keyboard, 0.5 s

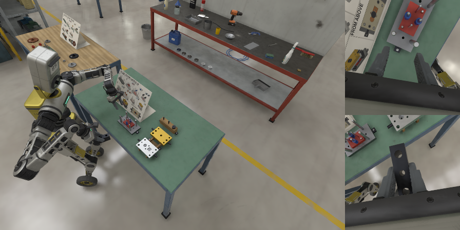R -369 947 580, 44 86 24, 46 0 -89, 26. L -356 1083 969, 24 96 -14, -50 0 -87, 48. Base. Camera 2108, 5 77 64, 100 -7 0

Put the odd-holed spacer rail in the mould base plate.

R> x12 L> a64 r8 w84 i1 q31 j5 z19
